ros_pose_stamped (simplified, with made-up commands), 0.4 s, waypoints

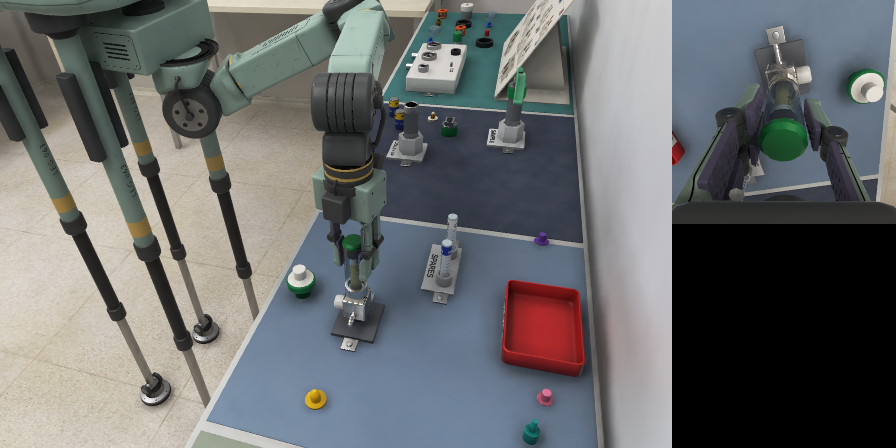R 670 -227 139, 0 0 -100, -100 7 0, 35. Camera 923 -732 654, -38 68 -62, 90 43 -7
pose: {position: {x: 0.6696, y: -0.2275, z: 0.1391}, orientation: {x: 0.683, y: -0.730, z: 0.000, w: 0.000}}
gripper: {position: 0.0353}

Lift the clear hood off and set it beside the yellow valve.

pose: {position: {x: 0.6697, y: -0.2274, z: 0.1392}, orientation: {x: 0.612, y: -0.791, z: 0.000, w: 0.000}}
gripper: {position: 0.0401}
